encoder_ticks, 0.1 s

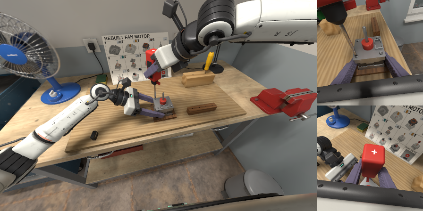R joints 119 40 -102 114 -101 51 48, 537 -32 1121, 59 44 -68, 60 -80 1, 42. L joints 51 28 -53 95 -91 59 -38, 497 -54 950, 9 -83 -55, -99 -11 0, 82. Torso joints 361. Base. Camera 149 -10 1331, 69 -9 -72, -12 -99 0
3399,2499,885,3348,902,2626,2593,42,2626,2371,1449,3130,1010,2717,1615,82,361,0,0,2048

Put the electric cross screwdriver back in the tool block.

3393,2498,880,3349,891,2621,2600,32,2626,2371,1449,3130,1011,2716,1616,72,361,0,0,2048
